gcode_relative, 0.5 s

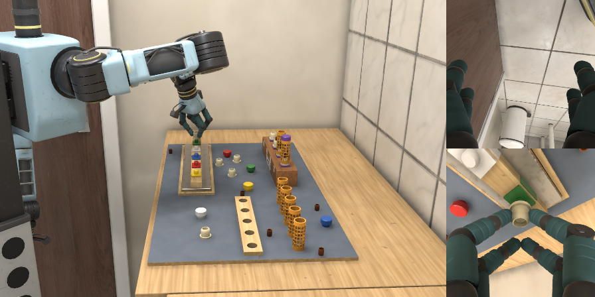R 540 -93 987, 35 4 -94, -10 100 0, 15, tips 19 -16 131, 19 15 131, -19 8 128, -19 -8 128. L 73 338 519, -11 29 -95, -68 -72 -14, 112, tips 19 66 131, 19 -66 131, -19 -66 131, -19 66 131. Base. Camera -516 -1171 1463, 69 64 -34, 68 -74 0

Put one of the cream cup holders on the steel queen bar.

T1 G91 G1 X0.4 Y0.0 Z-5.9 A0.0 B0.0 C0.0 S0.2
T1 M100 (thumb) 0.0 1.0 0.2
T1 M100 (index) 0.0 0.6 0.8
T1 M100 (middle) 0.0 0.0 1.0
T1 M100 (ring) 0.0 0.0 1.0
